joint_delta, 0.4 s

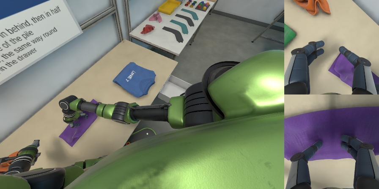R joints -52 43 47 38 -78 105, 432 331 828, 0 0 -100, 54 -84 0, 48, tips 0 -33 146, 12 32 147, -12 32 147. L joints 69 -12 137 49 -91 91, 313 541 951, 34 46 -82, 89 -43 12, 38, tips 0 28 145, 12 -27 146, -12 -27 146. Torso joints 595. Base. Head -26 63. Camera 90 -25 1580, 41 -20 -89, -43 -90 0

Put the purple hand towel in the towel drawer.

R499501491501507495499t500500500i500500500m500500500 Lt500500500i500500500m500500500 B500500500 E500500
